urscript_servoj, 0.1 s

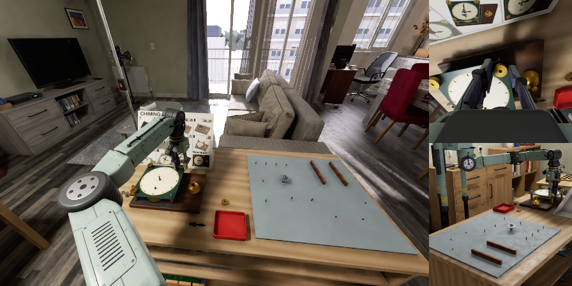R joints -43 93 84 76 -92 -96 -5, 832 49 97, 0 0 -100, -48 -88 0, 33. Torso joints 587. Base. Camera 243 -14 605, 82 -13 -56, -16 -99 0
servoj([-0.7430, 1.6315, 1.4687, 1.3214, -1.6065, -1.6837, -0.0886])
rq_move(184)
set_torso([0.587])
set_base([0.000, 0.000, 0.0000])

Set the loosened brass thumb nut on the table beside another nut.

servoj([-0.7420, 1.6236, 1.4610, 1.3216, -1.5969, -1.6901, 0.4081])
set_torso([0.588])
